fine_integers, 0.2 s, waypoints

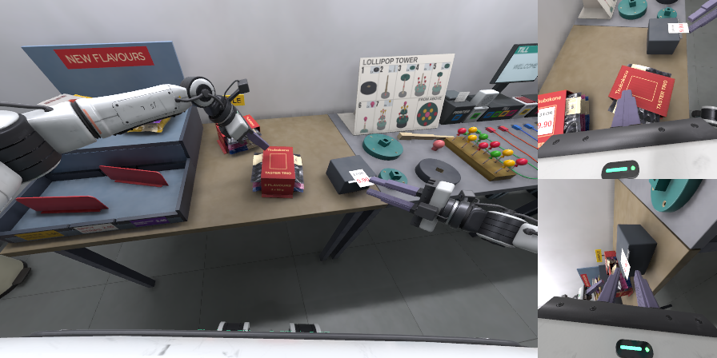R 501 -319 843, 68 66 -31, -35 -8 -93, 33. L 626 24 901, 27 -55 -79, -90 -44 0, 0. Base. Camera 148 1 1282, 65 1 -76, 1 -100 0
50104,-31950,84339,-16843,9033,-4236,3278,62596,2416,90120,22734,-14256,7815,0,0,0,0

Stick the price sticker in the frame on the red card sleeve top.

51183,-31026,84339,-16805,9116,-4292,3279,62593,2416,90128,22730,-14255,7817,30,16,0,0
